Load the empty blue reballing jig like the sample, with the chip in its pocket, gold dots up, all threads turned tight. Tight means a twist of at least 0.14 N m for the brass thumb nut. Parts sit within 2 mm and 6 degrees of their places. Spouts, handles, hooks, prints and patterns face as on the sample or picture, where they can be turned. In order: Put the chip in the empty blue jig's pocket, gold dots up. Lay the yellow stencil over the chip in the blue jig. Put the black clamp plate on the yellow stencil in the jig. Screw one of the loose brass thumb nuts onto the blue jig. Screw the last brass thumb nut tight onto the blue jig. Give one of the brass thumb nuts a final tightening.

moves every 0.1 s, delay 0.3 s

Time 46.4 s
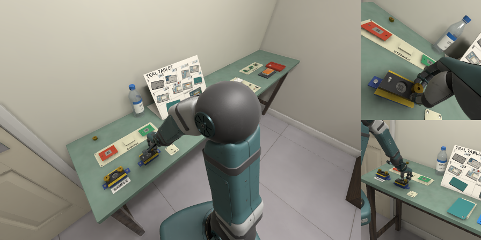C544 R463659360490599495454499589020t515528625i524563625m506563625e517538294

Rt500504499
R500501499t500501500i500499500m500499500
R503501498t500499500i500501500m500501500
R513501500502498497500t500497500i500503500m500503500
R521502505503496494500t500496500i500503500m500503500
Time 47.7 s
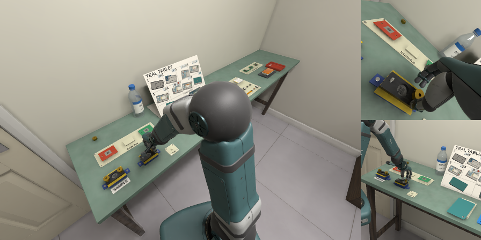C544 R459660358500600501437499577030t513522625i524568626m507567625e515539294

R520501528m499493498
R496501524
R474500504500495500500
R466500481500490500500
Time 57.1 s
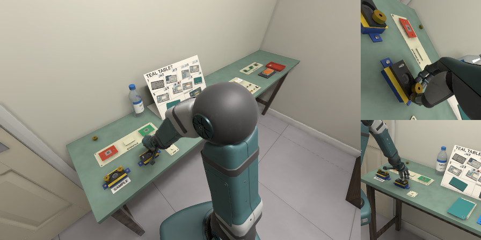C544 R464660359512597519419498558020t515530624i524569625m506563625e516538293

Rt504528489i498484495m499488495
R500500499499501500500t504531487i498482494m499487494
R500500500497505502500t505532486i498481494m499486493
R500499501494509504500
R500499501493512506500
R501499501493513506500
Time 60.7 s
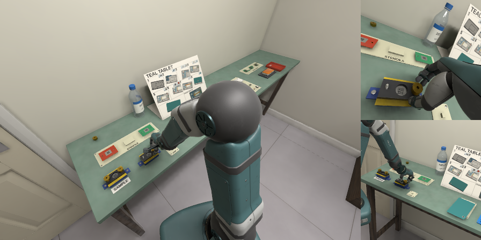C544 R464659359475597495472498596036t515521625i524572625m506572625e519538293

R455491512510491505500
R451495512510490504500
R449497512510490504500
R449498512510490504500
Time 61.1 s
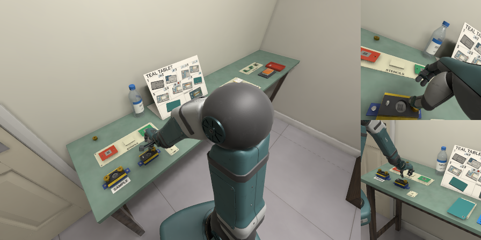C544 R454651362469595504465484592035t515521625i524572625m506572625e516538292

R449499512510491503500
R449500512509491502500
R448502512508491500500
R448503513506491498500
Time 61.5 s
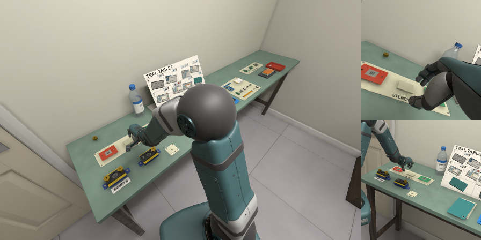C544 R432649368463592513453470583035t515521625i524572625m506572625e506544300

R449505513504492496500
R449507513503492495500
R449509513502492493500
R448510514501492492500
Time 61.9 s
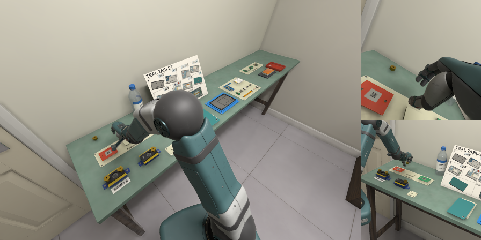C544 R410650374463591518442463573035t515521625i524572625m506572625e494552306

R449510514500492491500
R451510513500492491500
R459509511501493493500
R468507508501495495500
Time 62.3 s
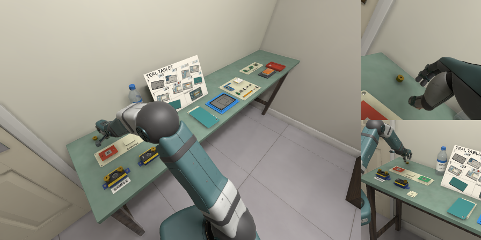C544 R389654380472595516430468564035t515521625i524572625m506572625e481565312

R483504504501497497500
R495501502
hold
R500500500
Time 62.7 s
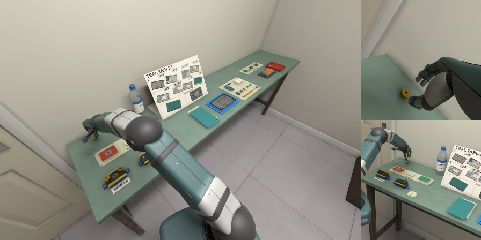C544 R373657384480597514422476558035t515521625i524572625m506572625e473579315

R499502500499500499500
R498510501495500494500
R498518502492500489500
R497522503491500488500
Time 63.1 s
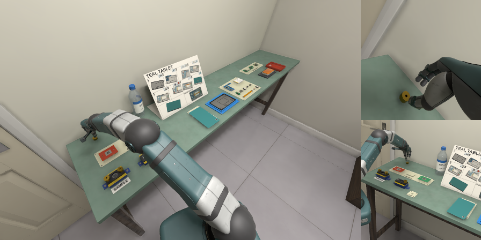C544 R372658384481597514422476557035t515521625i524572625m506572625e473579315

R498521502492500490500
R500518501495500494500
R500513500
R500507500500500500500
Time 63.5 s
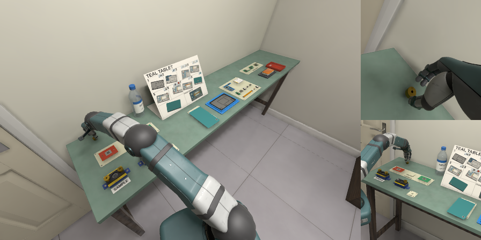C544 R372665385495600503419494559035t515521625i524572625m506572625e468593319

hold
Rt501501500
hold
Rt500506500i500496500m500495500
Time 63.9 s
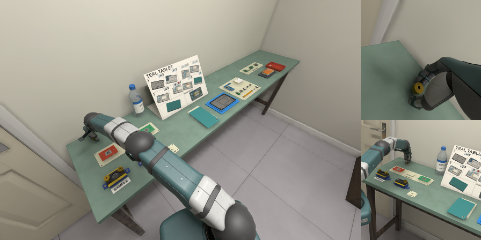C544 R372670385499600501419499559035t515521625i524572625m506572625e467597319

hold
Rt500506500i500496500m500495500
Rt500506500i500496500m500495500
Rt500506500i500496500m500495500
Rt500506500i500496500m500495500
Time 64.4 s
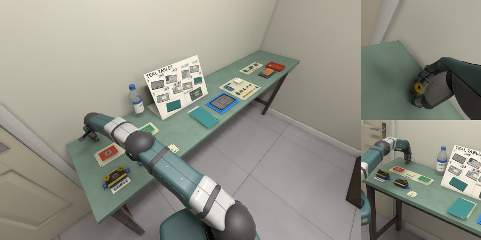C544 R372670385499600501419499559027t515525625i524568625m506567625e467597319

Rt500506500i500496501m500495500
Rt500501499i500496500m500500499
Rt501506499i500499500m500498499
Rt501509498i499499499m500497499
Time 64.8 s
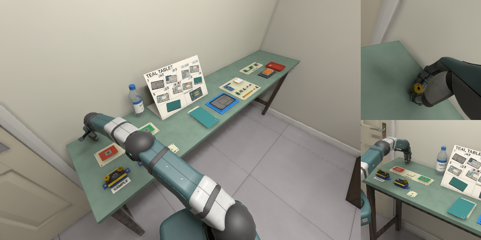C544 R372670385499600501419499559020t515528625i524564626m506563626e467597319

Rt501509498m500497499
Rt501509498i499497499m500496499
Rt500508498
hold
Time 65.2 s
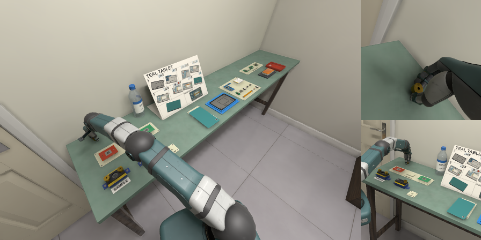C544 R372670385499600501419499559019t515529625i524564626m506563626e467597319

hold
R500494500501500501500
R501485500
R502474500502500503500
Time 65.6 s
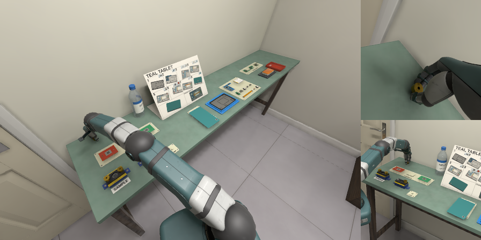C544 R372670385499600501419499559019t515529625i524564626m506563626e467597319

R505468498503500505500
R518471492504501506500
R533479485504502507500
R544487480504502507500
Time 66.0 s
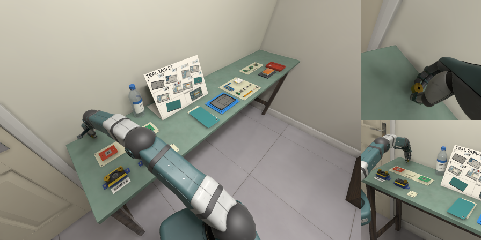C544 R373660384495600504420493559019t515530625i524564626m506563626e470588318

R548495478504502506500
R548499478504502506500
R548499478503503506500
R549498478502503504500
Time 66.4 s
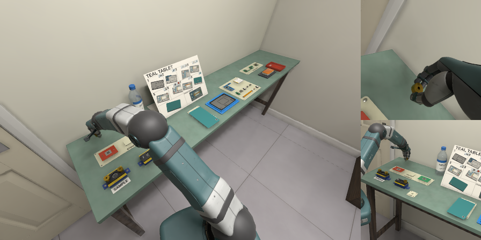C544 R389654377484598511423481561019t515530625i524564626m506563626e482564310

R548498478501502502500
R547499478500502500500
R547499479498503498500
R547499480496503495500
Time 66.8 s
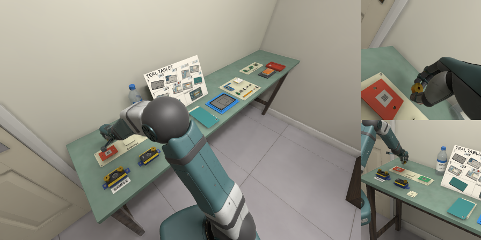C544 R409653368477596517427472562019t515530625i524564626m506563626e494550303

R547499480495503493500
R546498480493503491500
R546498480492503490500
R544499481492503490500
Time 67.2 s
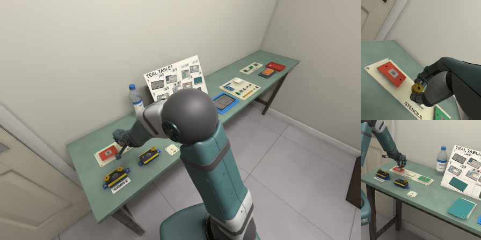C544 R429652359482597514429478566019t515530625i524564626m506563626e506542295

R541503483492502490500
R528511489494502493500
R513517495497501496500
R505514499
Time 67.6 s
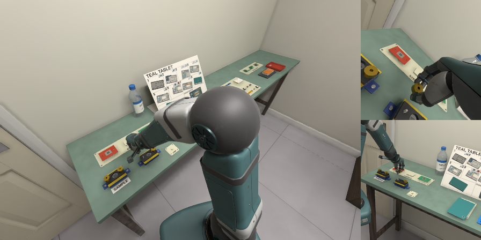C544 R448651350495600504429494571019t515530625i524564626m506563626e517537288

hold
hold
hold
R499502501500499499500
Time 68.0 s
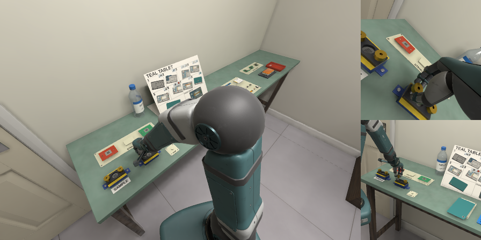C544 R452656348499600501430498571019t515530625i524564626m506563626e516537289

R499504501501498499500
R499507501
R500508501
R500506501498505503500
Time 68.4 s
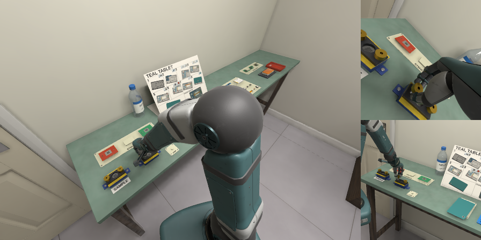C544 R452657349500600502429498570019t515530625i524564626m506563626e515538290

R501503501495511506500
R501502501494514508500
R501502501494513508500
R500502501496509505500
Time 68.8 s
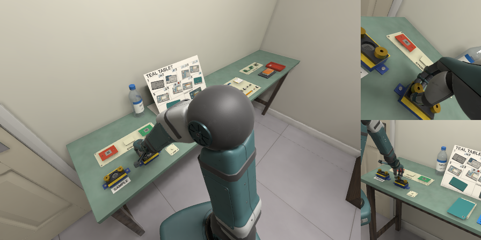C544 R452659349495600499434498575019t514529625i524563625m506562626e514538291

hold
hold
R500502499t502506499i500499500
R502502499500499499500t501502500m500499500
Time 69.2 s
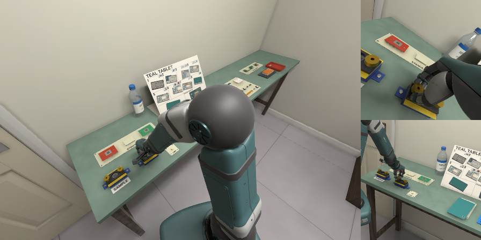C544 R451659349487599494445498583019t514529625i524563625m506562625e514538292

R512502503502498497500t500499500i500501500m500501500
R520502508504496494500t499496500i500503500m500503500
R508501515505492492500t499494500i499503499m500505500
R487500516505488492500m500505500
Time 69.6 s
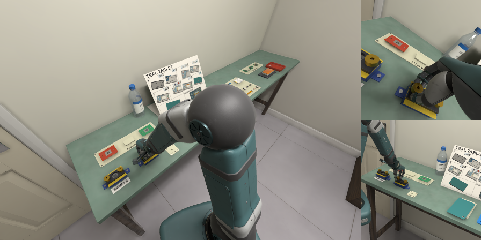C544 R454660349489599496443498582020t515529625i524566626m506562625e515538291

R470501498503487495500t500498500i500501500
R467501475501488498500t501501499m500502500
R487499467500492500500
R508499476501498501500t512511500
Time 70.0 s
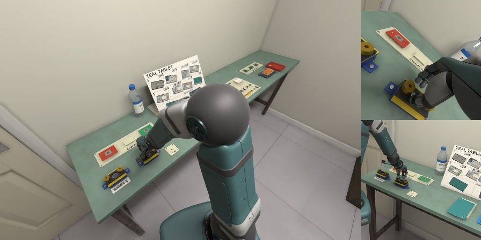C545 R451660353499600501431499573031t509522625i523569625m506567625e512539294

R527500501500506501500t504505500
R533499524500511501500t501502500
R515501530499508500500t499500500
R492501523499502499500m500497499
